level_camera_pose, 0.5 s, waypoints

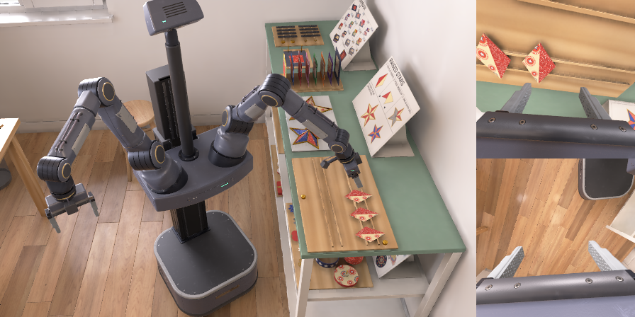R -537 1064 870, 0 100 0, 86 0 51, 110. L 428 1263 1227, 42 91 5, -11 -1 99, 82. Base. Camera 1355, -2 68 73, 100 3 0
R366766468500600500586500551110 L607816557542591505489499599082 B500500500

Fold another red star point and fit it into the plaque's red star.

L609824547545589502496500600082
